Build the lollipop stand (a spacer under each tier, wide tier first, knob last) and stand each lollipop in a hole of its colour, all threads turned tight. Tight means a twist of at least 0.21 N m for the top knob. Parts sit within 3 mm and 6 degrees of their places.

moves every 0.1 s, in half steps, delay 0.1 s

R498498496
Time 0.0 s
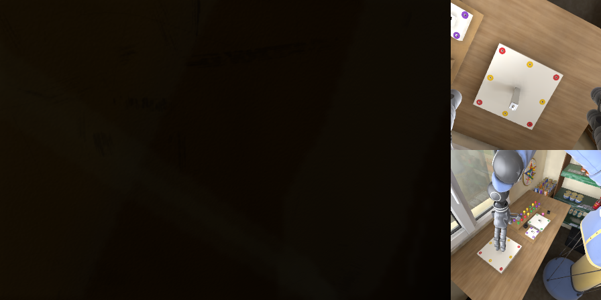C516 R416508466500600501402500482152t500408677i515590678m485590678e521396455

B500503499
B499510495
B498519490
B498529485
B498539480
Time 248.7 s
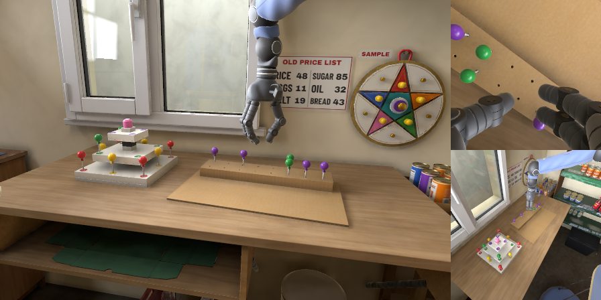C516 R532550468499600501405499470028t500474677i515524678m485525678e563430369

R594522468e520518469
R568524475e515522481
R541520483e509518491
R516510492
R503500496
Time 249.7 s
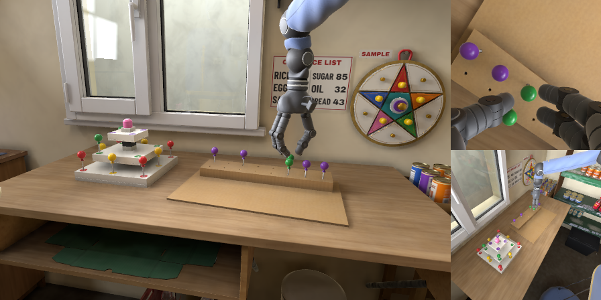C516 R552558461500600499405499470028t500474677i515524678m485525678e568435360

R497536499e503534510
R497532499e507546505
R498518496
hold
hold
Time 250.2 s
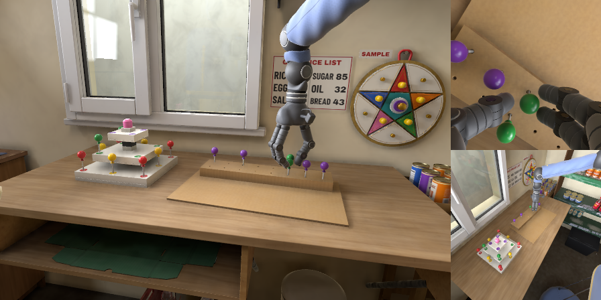C516 R552566461500600499405499470028t500474677i515524678m485525678e569442361

Rt500505500i500495500m500495500
hold
Rt500505500i500495500m500495500
Rt500505500i500495500m500495500
Rt500502500i500499500m500499500
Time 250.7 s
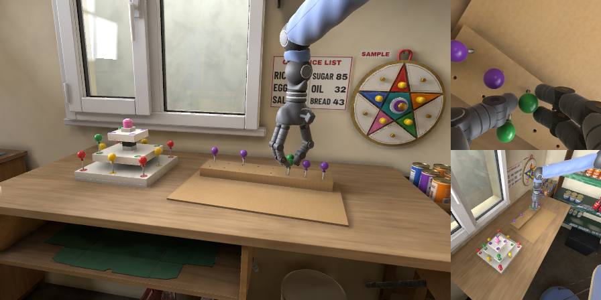C516 R552566461500600499405499470018t500479677i515520678m485520678e569442361

R496496497t500505498i500497499m500497499
Rt500508497i500494498m500494498
Rt500509496i500493497m500493497
R497492499t500509496i500492497m500492497
R497472499t500509497
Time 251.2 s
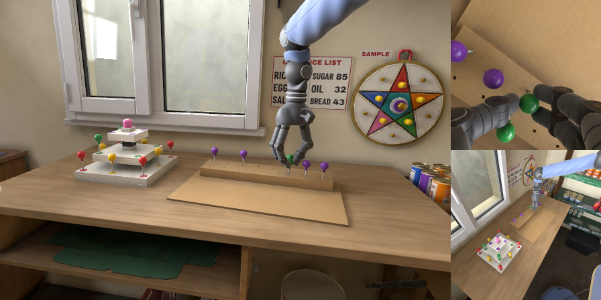C516 R552566461500600499405499470014t500482676i515518678m485518678e569442361

R495452498
R488438499499498498500
R475434500
R440446502500498500500e488476516
R410462505500498500500e483480527
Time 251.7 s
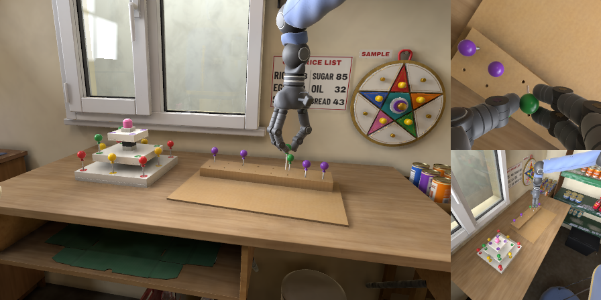C516 R548553461500600499405500469013t500482676i515518677m485518678e569438360

R394476505498496501500e478486539
R390482506498496501500e477490542
R392484506500496500500e477494542
R392486506500496500500e475492543
R391488504e471492547
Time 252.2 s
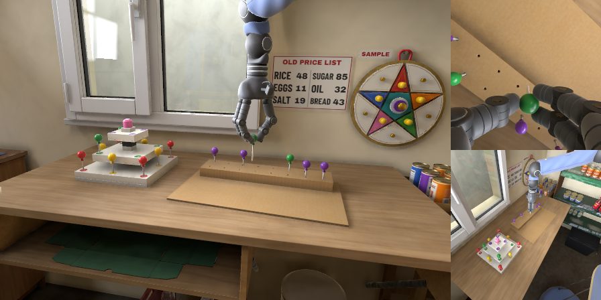C516 R520548463501600499406501466013t500482676i515518678m485518678e564433368

R389488505499496503500e466492552
R389488505e465494553
R390488506501496502500e461494555
R390488506501496502500e460494553
R389488505500496500500e458494554
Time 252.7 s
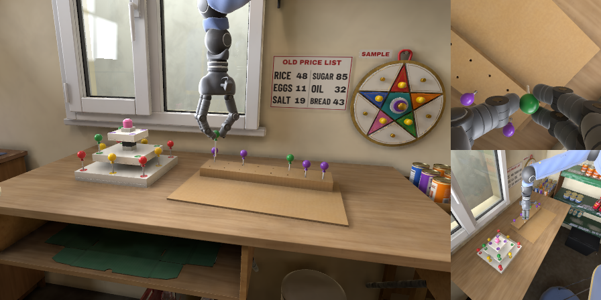C516 R491546465500600499407500463013t500482676i515518677m485518678e554429382

R391488504498496501500e453494557
R390486506e445486559
R390488506501496502500e436464554
R392490506501496502500e432462552
R391490504501496502500
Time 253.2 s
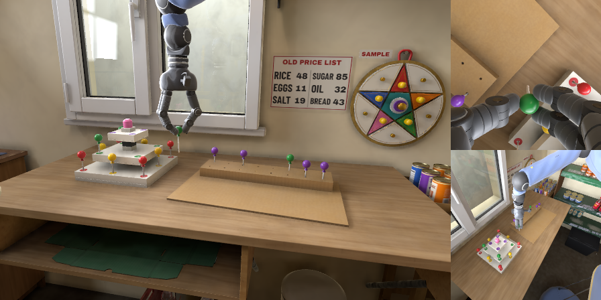C516 R463543467500600499409500459013t500482676i515518678m485518678e539423398

R391492504500496500500
R394496505500496500500
R403502504e440502548
R428510502501498502500
R457516500
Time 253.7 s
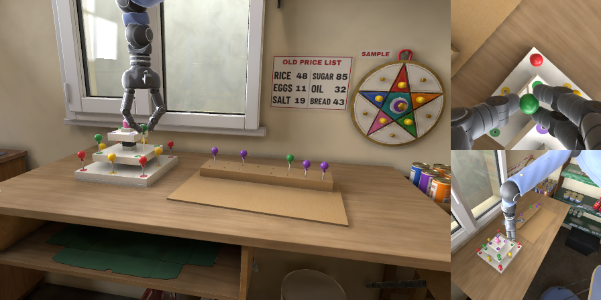C516 R436543469501600499410500457013t500482676i515518678m485518678e521420412

R483512498
hold
hold
R497496499
hold
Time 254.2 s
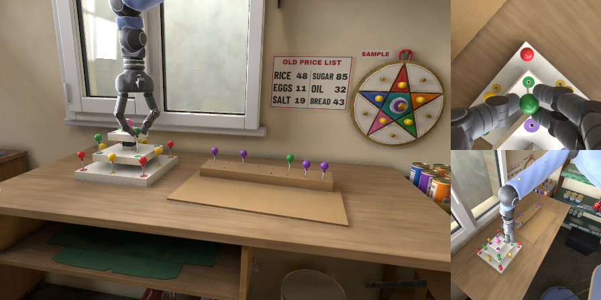C516 R432545469500600499410500457013t500482676i515518677m485518678e518421415

R496500497
R499504494
R500506491
R499506494
R498506496
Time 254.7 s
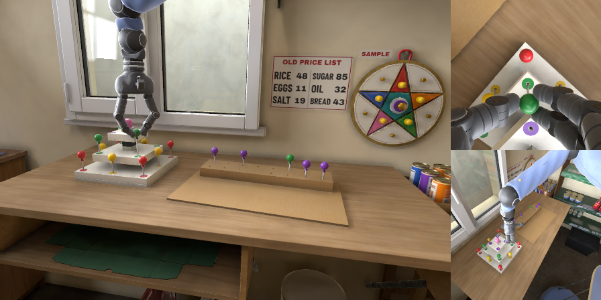C516 R432547468500600499410500457013t500482676i515518677m485518678e518422415

R496508497
R496508497
R498508496
R498508496
R497508499
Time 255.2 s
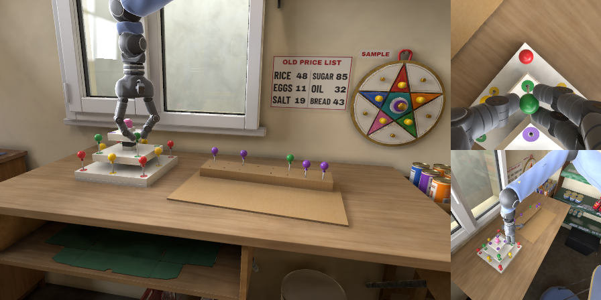C516 R432549468500600499410500457013t500482676i515518677m485518678e518424416

R497508499
R497510499
R496510497
R496506497
R499502498
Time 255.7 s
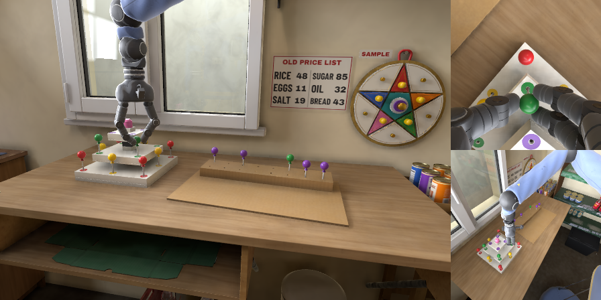C516 R432553468500600499410500457013t500482676i515518677m485518678e518426417

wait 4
Rt500506498i500495499m500495499
Rt500502500i500499500m500498500
Rt500499500i500501500m500501500
Rt500498500i500502500m500502500
Rt500497500i500503500m500504500
Ri500503500m500503500
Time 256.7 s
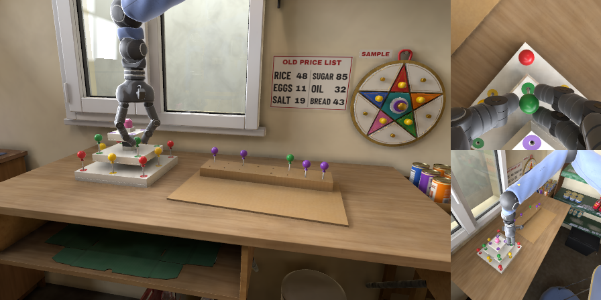C516 R433553468500600499410500457017t500480676i515519678m485520678e518426417

Rt500498500
Rt500498500
R496492497t500498500
R496474497
R504456498i500501500e505476488
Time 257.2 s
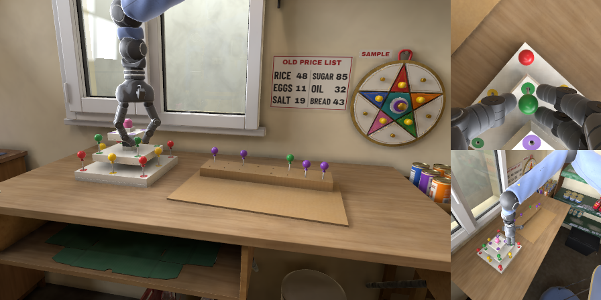C516 R432552468500600499410500457023t500477677i515522678m485522678e518426417

R527450499500502500500e519472476
R555458500498504501500t500497500i500503500m500502500e538480464
R582476501500506500500i500502500e553494456
R599492504500506500500t500498500m500502500e560508455
R602500504500506500500e560512455
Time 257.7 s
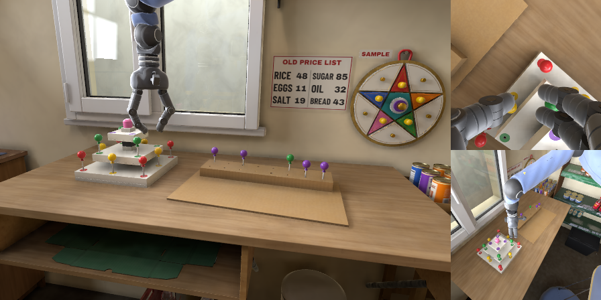C516 R446543468500600499409500459027t500474677i515524678m485524678e526420409

R602504504499506498500e557512454
R601506503499508498500e552512454
R601506503499508498500e551514455
R601508503502506499500e548512454
R601508503502506499500
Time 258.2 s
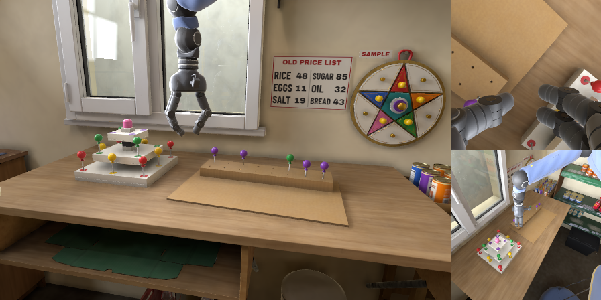C516 R474545470499600499406499465028t500474677i515524678m485524678e541423396

R603508502501508497500
R603506502501508497500
R601506503499506498500e533516464
R601508503499506498500e530510463
R601506503502506499500e529512464
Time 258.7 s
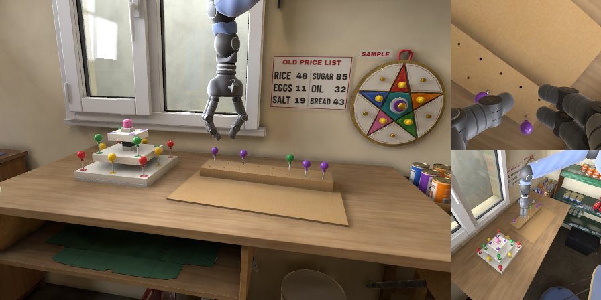C516 R503548471499600498404499471028t500474677i515524678m485524678e553426383

R603506502502506499500
R603506502501508497500
R603510502501508497500
R602510504501506497500e516516483
R601510503501506497500e511512487
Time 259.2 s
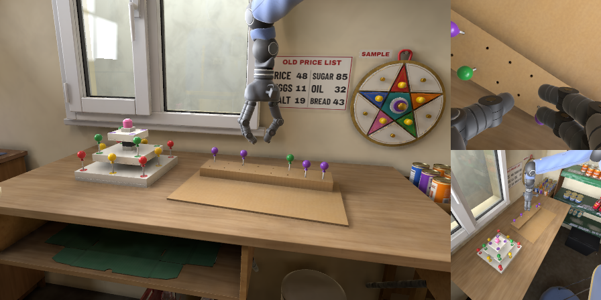C516 R531551472499600499403499477028t500474677i515524678m485524678e560430374

R597512503501506497500e509514491
R587516501501506497500e507518496
R564518502502506499500
R541518501
R517510498
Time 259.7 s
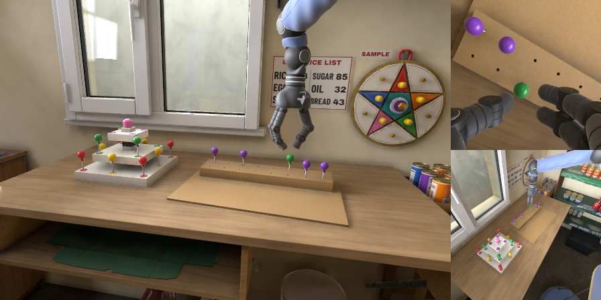C516 R554556473499600499402499483028t500474677i515524678m485524678e563433371

hold
hold
hold
R497500499
R497516499
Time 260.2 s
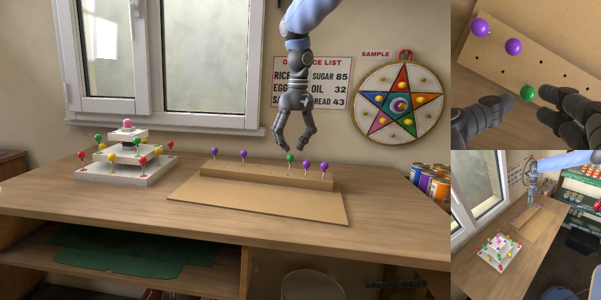C516 R555557473499600499402499483028t500474677i515524678m485524678e563434370

R497532499e500534513
R497538499e504546512
R498534496e505544509
R499518498e500524509
hold
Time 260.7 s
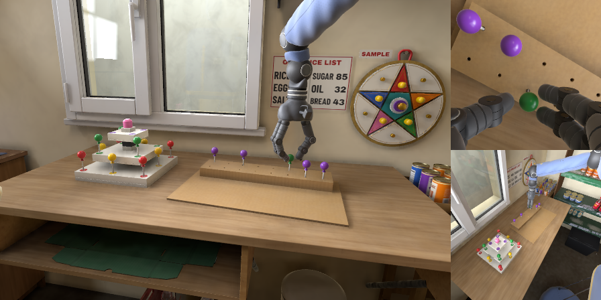C516 R555566473499600499402499483028t500474677i515524678m485524678e564441371

R496496497
Rt500505500i500496500m500496500
Ri500495500m500495500
Rt500505500m500495500
Rt500505500i500495500m500495500
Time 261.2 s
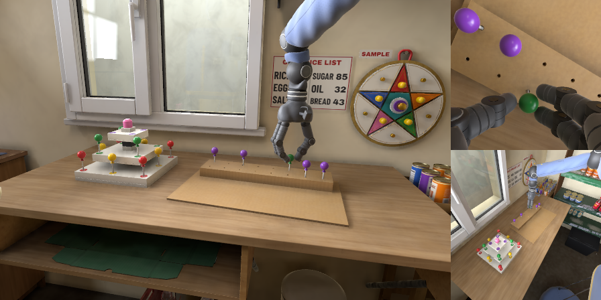C516 R555566473499600499402499483020t500478677i515521678m485521678e564442371

Rt500504500i500495500m500495500
Rt500503499i500498499m500498499
Rt500506497i500496498m500496498
Rt500510496i500494497m500494497
R497492499
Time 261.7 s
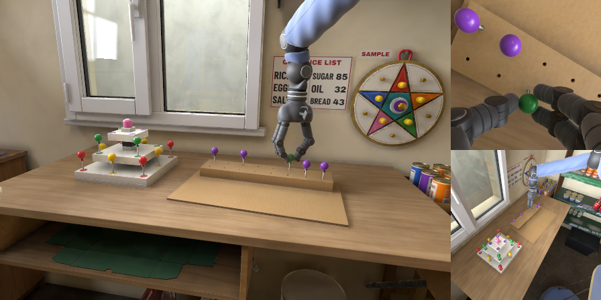C516 R555566473499600499402499483014t500481676i515518678m485518678e564442371

R497474499i500493498m500493498
R495454498
R486442499500504500500
R472440499499508498500
R441456500497516499500
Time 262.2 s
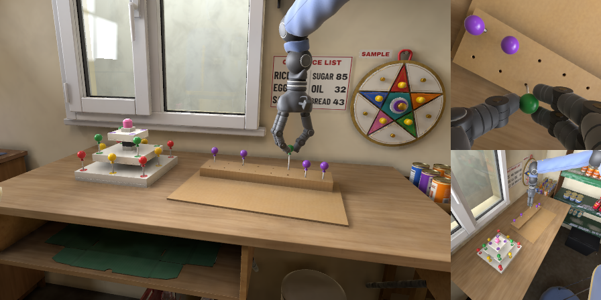C516 R553557473500600500401500485013t500482676i515518678m485518678e564439370

R409470503498522501500e484488525
R393482503500526500500
R390482502500526500500
R392486501498526501500
R391486504498526501500e474498541
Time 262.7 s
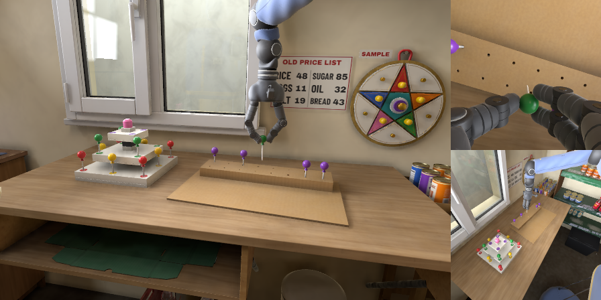C516 R529551474500600499400500506013t500482676i515518678m485518678e561435374

R390486506500526500500e471494543
R390484511501526502500e467492545
R392484514499526503500e457474550
R394484518498526501500e450472556
R395484524500526500500e450488559
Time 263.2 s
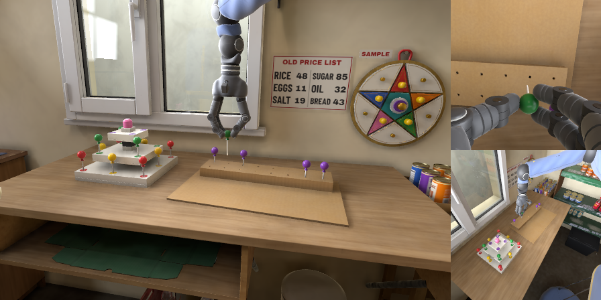C516 R501548477500600499405500530013t500482676i515518678m485518678e552431386

R396488526501526502500e451502558
R398486530501526502500e450504556
R398484534500526500500e442500561
R399486540500528500500e426478562
R400488542501526502500e423476559
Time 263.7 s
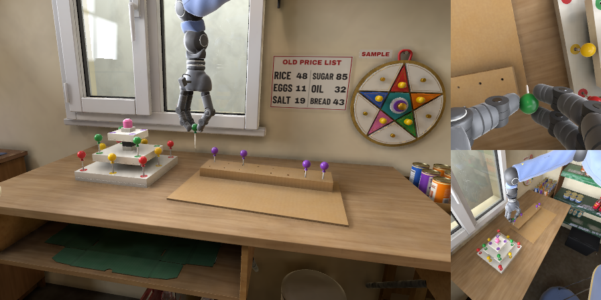C516 R473544486500600499415500552013t500482676i515518678m485518678e538428401

R401486544501526502500e426492557
R404488545501526502500
R405492544500526500500
R412500538500524500500
R434508529502518499500e446520540
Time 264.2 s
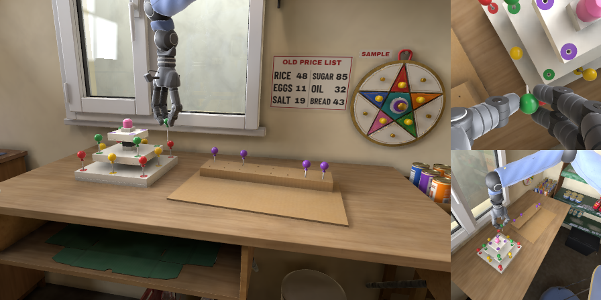C516 R448543498499600499430500572013t500482676i515518678m485518678e517426417

R461516516502512499500e468516524
R482512505
R493502499
hold
R497496499501500502500
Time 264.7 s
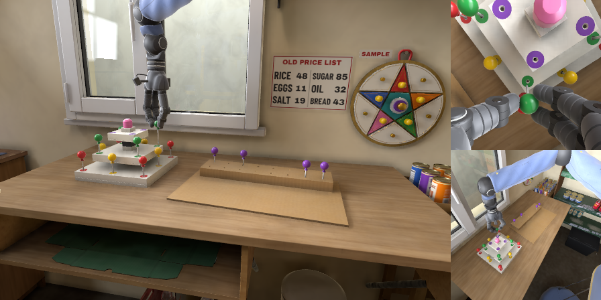C516 R441545502499600499436500577013t500482676i515518678m485518678e509428423

R496498497
R495500496
R493502495502500499500
R492504493
R492504493503500501500
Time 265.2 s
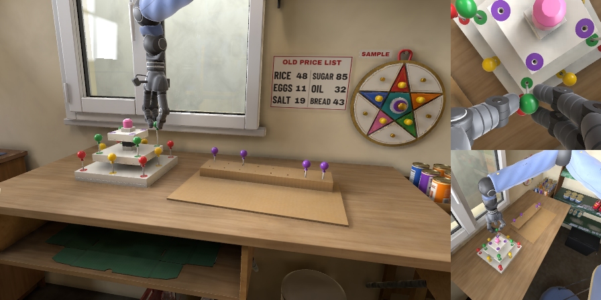C516 R440546501499600500436499577013t500482676i515518678m485518678e510429423

R495506496
R498508496
R496508497
R497508499
R497508499
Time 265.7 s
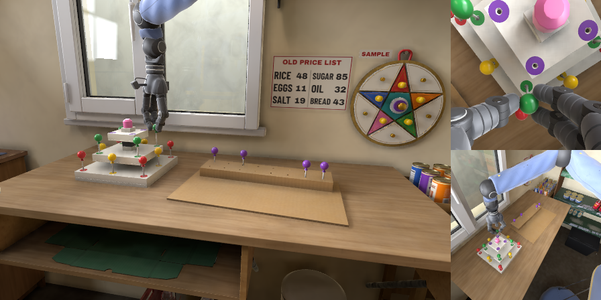C516 R439549501498600501436498577013t500482676i515518678m485518678e511431423

R498508496
R498508496
R497508499
R497508499
R497506499
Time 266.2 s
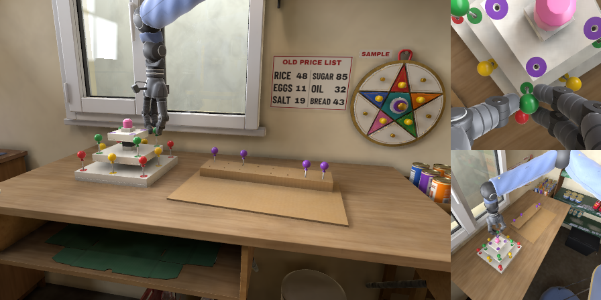C516 R439552501498600501436498577013t500482676i515518678m485518678e511433423

R496502497
R496500497
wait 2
Rt500504499i500496499m500496499
Rt500501500i500499500m500499500
Rt500498500i500502500m500502500
R499498498t500497500i500503500m500503500
Rt500497500i500503500m500503500
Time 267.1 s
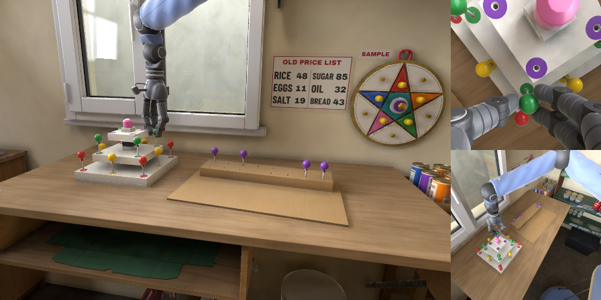C516 R439553501498600501436498577015t500481676i515519678m485519678e511433423

Ri500503500m500503500
Rt500498500i500501500
Ri500501500
R496484497t500498500
R496464497
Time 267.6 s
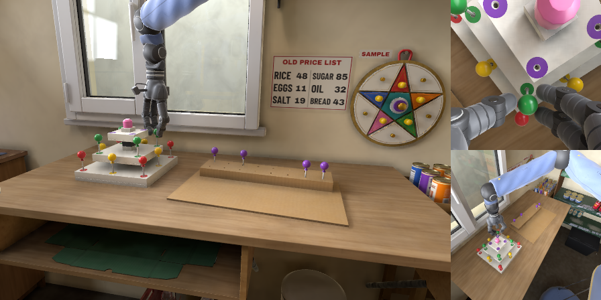C516 R440553501498600501436498577022t500477676i515522678m485522678e511434423

R513450495e507470487
R540452490
R571466485t500498500i500503500m500502500
R592486481
R604502478497500499500i500502500e560504459
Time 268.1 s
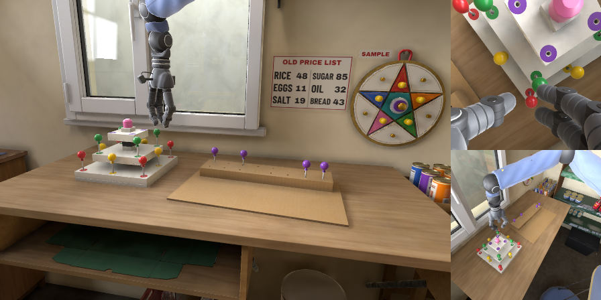C516 R448543499498600502436498577024t500476677i515522678m485523678e517427418

R603510477e559504457
R601512478e557510458
R601516478e555514459
R599526477e550520462
R592534478499500498500e546526467
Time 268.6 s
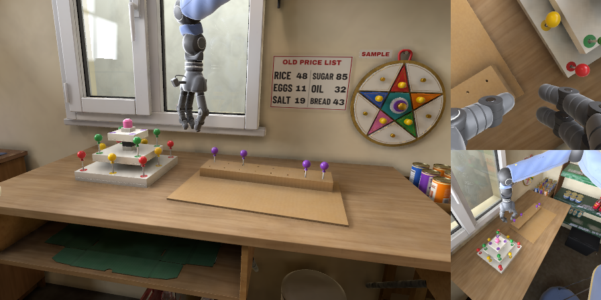C516 R476546493498600500436499577027t500474677i515524678m485524678e533428406

R573542484e533530478
R543540491e519528490
R515530494e505522502
R503512496
hold
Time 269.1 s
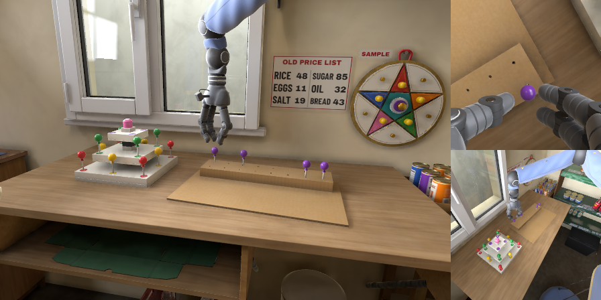C516 R492557490499600500436499577028t500474677i515524678m485524678e541434400

hold
hold
R497516499
R496534500
R497542499
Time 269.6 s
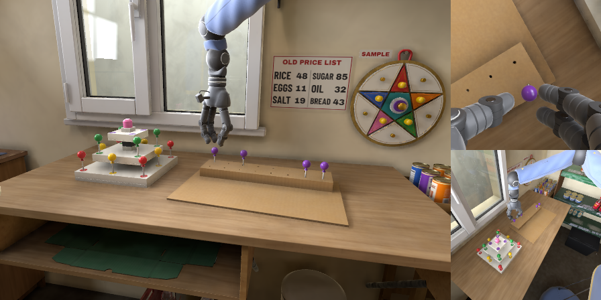C516 R493558490499600500436499577028t500474677i515524678m485524678e542435400

R497534499
R496518497
R496502497
hold
Rt500504500i500496500m500496500
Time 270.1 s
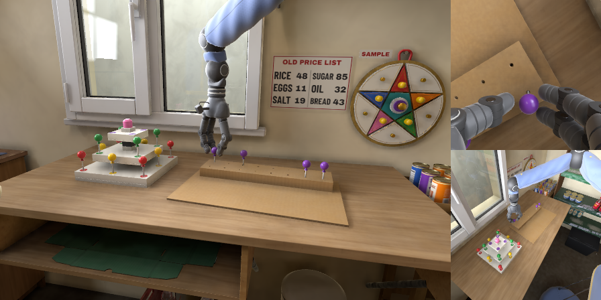C516 R492566490499600500436500577028t500474677i515524678m485524678e541439401

Rt500505500i500495500m500495500
Rt500505500m500495500
Rt500505500i500495500m500495500
Rt500505500i500495500m500495500
Rt500502499i500499499m500498499
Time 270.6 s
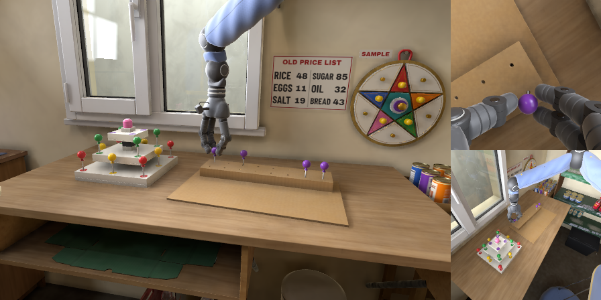C516 R492566490499600500436499577018t500479677i515519678m485520678e541440401

Rt500504498i500498499m500496498
Rm500495498
R499494498t500505498i500498499m500495498
R499476498
R497454499t500506498i500496499m500494498e496478497
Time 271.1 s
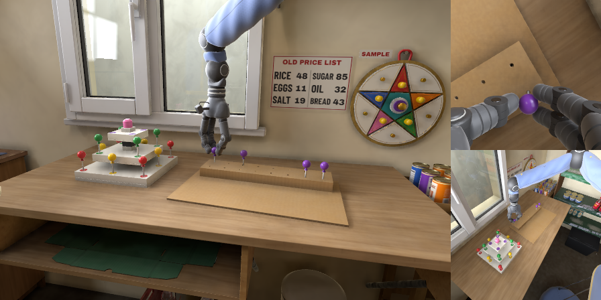C516 R492566490499600500436499577015t500481676i515517677m485519678e541439401

R492436498i500497499e495468496
R483430493e494468497
R455434483m500494498e489472501
R427442473e485474506
R411448468t500506498i500497499m500493498e479474511
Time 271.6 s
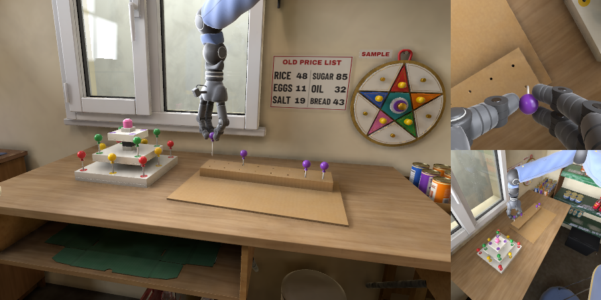C516 R488551488499600500436499577014t500481676i515517677m485519678e541431399

R407454466t500507498i500496499e476478515
R404458465t500508497m500492497e474482519
R403460468i500495498m500491497e463464520
R404462469m500492497e452450521
R402460473t500508497m500491497e451458524
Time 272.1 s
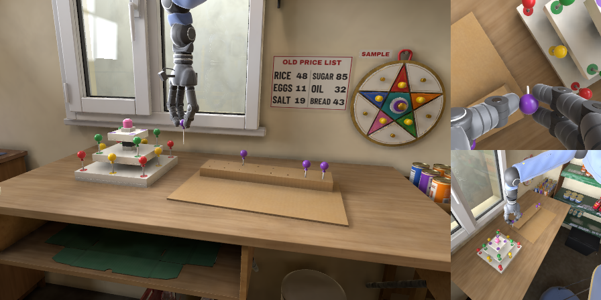C516 R464540480499600500436499577014t500481676i515517677m485519678e534422403

R402460478e453474527
R401462485t500507498i500497499m500493498e451482531
R400462492t500506498e444484535
R398462500t500505498i500498499m500494498e438484537
R398464509e429480538
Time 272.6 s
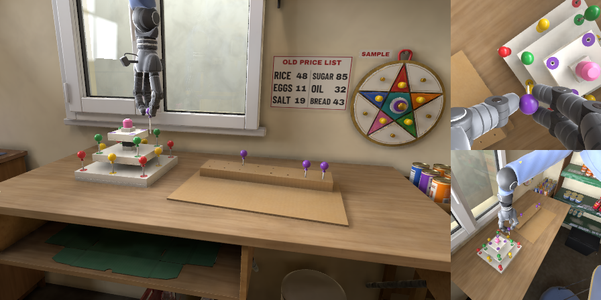C516 R438530475500600500436499577014t500481676i515516677m485519678e519413410

R400468517e413458533
R403482522e410466532
R409498521e424494536
R441520513e455520531
R473530505e484524520
